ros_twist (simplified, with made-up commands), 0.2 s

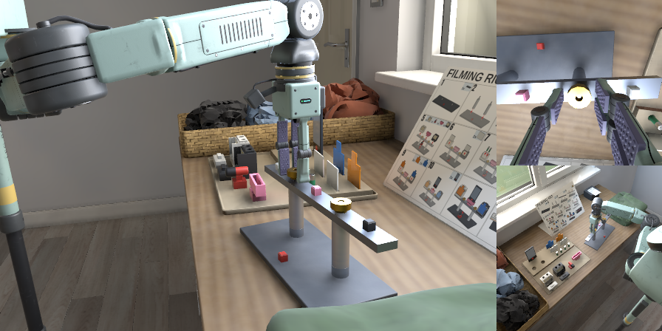R 682 -196 137, 0 0 -100, -10 99 0, 41. Base. Camera 464 -927 376, 17 94 -29, 98 -19 -5

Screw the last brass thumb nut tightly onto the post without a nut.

twist: {linear: {x: -0.006, y: 0.001, z: 0.008}, angular: {x: 0.00, y: 0.00, z: 0.00}}
gripper: {position: 0.041}
cmd_vel: {linear: {x: 0.000, y: 0.000}, angular: {z: 0.00}}
